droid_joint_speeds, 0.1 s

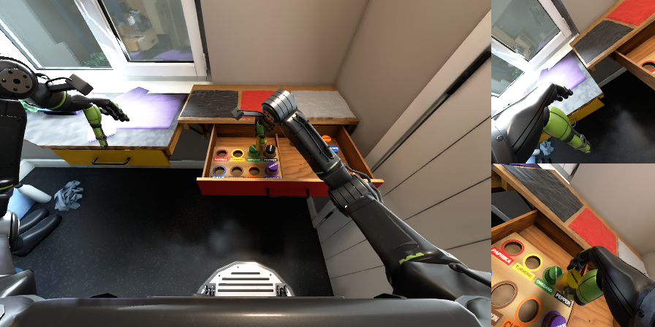R joints 55 12 -42 95 23 -97 39, 566 -54 130, 1 1 -100, 100 8 1, 33, tips 15 21 124, 24 67 125, 6 71 125, -10 43 56, -22 42 51. L joints 47 57 -10 108 60 -101 21, 480 383 239, 0 0 -100, -100 0 0, 96, tips 15 12 123, 21 -106 124, 4 -106 125, -13 -107 122, -28 -104 102. Torso joints 240. Base. Head 0 50. Camera 99 2 543, 64 0 -77, 0 -100 0

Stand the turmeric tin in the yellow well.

[0.23, -0.27, -0.21, -0.41, 0.15, 0.22, -0.15, 0.82, 0.008, 0.017, -0.005, 0.000, 0.000, 0.000, 0.000, 0.000, 0.000, 0.000, 0.000, 0.000, 0.000, 0.000, 0.000, 0.03, 0.00, 0.00, -0.01, 0.01, -0.02, 0.00, 0.00, 0.000, 0.000, 0.000, 0.000, 0.000, 0.000, 0.000, 0.000, 0.000, 0.000, 0.000, 0.000, 0.000, 0.000, 0.000, -0.007, 0.000, 0.000, 0.00, 0.00, 0.00]
